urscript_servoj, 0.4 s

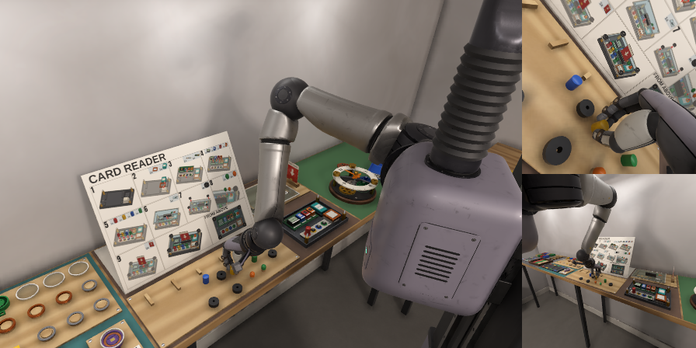R joints 103 21 23 118 34 62 -25, 415 -144 22, 0 0 -100, 88 -48 0, 9, tips 13 29 104, 20 50 105, 6 50 105, -8 34 53. Torso joints 837. Base. Camera 170 487 724, 25 -82 -52, -94 -32 6
servoj([1.7919, 0.3651, 0.4049, 2.0628, 0.5893, 1.0766, -0.4320])
rq_move(228)
set_thumb([0.013, 0.029, 0.104])
set_index([0.020, 0.050, 0.105])
set_middle([0.006, 0.050, 0.105])
set_ring([-0.008, 0.034, 0.053])
set_torso([0.837])
set_base([0.000, 0.000, 0.0000])

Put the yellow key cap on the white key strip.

servoj([1.9756, 0.4659, 0.3266, 2.2448, 0.5695, 1.0757, -0.4534])
rq_move(255)
set_thumb([0.014, 0.042, 0.100])
set_index([0.018, 0.043, 0.103])
set_middle([0.005, 0.044, 0.102])
set_ring([-0.008, 0.034, 0.049])
